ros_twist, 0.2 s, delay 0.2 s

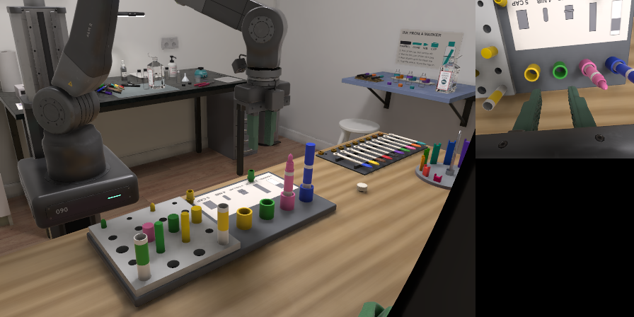R 490 288 198, 0 1 -100, -6 100 1, 33. Camera 1061 -174 464, -75 53 -39, 57 82 1

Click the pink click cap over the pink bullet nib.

twist: {linear: {x: -0.029, y: -0.244, z: -0.037}, angular: {x: 0.00, y: 0.00, z: 0.00}}
gripper: {position: 0.033}
